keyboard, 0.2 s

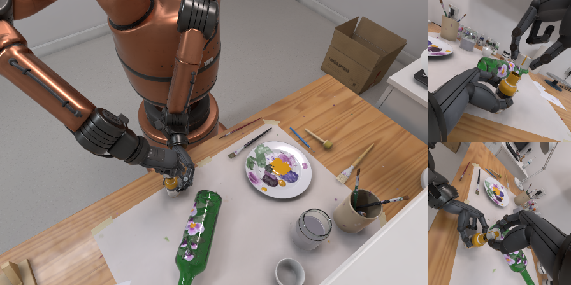R -114 610 343, 0 100 0, 100 0 4, 18, tips 13 24 104, 21 55 105, 5 54 105, -8 37 47. L -113 691 346, -45 26 -86, -89 0 46, 28, tips 13 -19 104, 20 -59 105, 6 -60 105, -8 -36 47. Camera 1490, 0 82 58, 100 0 0

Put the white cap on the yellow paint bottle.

R> f1 x15 thumb 1 0 0 index 0 -1 -1 L> x15
